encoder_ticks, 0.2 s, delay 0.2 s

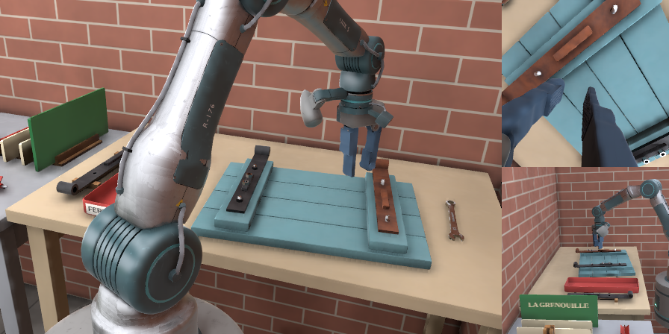R joints 26 22 97 -3 60 -65, 517 -247 99, 0 -5 -100, -66 75 -4, 33. Torso joints 29. Base. Camera -460 -280 518, 88 23 -41, 27 -96 4
2339,2302,3148,2010,2727,1308,33,29,0,0,2048

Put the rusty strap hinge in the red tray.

2402,2360,3073,2048,2759,1613,33,29,0,0,2048
